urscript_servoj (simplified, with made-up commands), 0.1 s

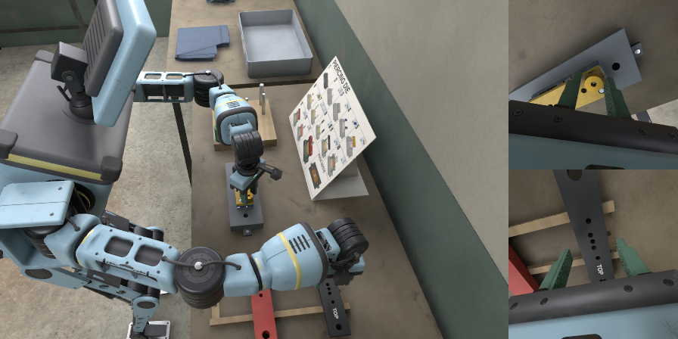R joints 116 30 -86 45 87 -89 -74, 677 -338 888, 0 0 -100, 100 0 0, 66. L joints 114 4 -85 82 85 -94 36, 495 -49 902, 0 0 -100, -67 -74 0, 35. Torso joints 382. Base. Camera 446 -709 1757, 7 66 -75, 99 -11 -1
right: servoj([2.0215, 0.5198, -1.5096, 0.7904, 1.5142, -1.5615, -1.2994])
right: rq_move(102)
left: servoj([1.9937, 0.0682, -1.4791, 1.4371, 1.4769, -1.6454, 0.6295])
left: rq_move(175)
set_torso([0.382])
set_base([0.000, 0.000, 0.0000])

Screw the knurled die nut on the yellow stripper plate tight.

left: servoj([1.9777, 0.0657, -1.4589, 1.4354, 1.4593, -1.6633, 1.1505])
